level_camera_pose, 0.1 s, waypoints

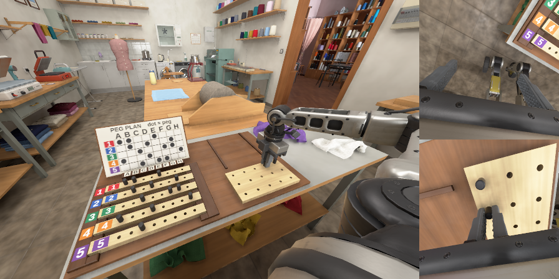R 230 394 430, 0 100 0, 36 0 -93, 12. L -357 256 14, 0 100 0, 81 0 59, 110. Base. Head -36 33. Camera 438, 0 55 84, 100 0 0
R558599358500600500536500407012 L411564253500600500581500559110 B500500500 E500500

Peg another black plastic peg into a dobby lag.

R557594357500600500535499406000 E503501
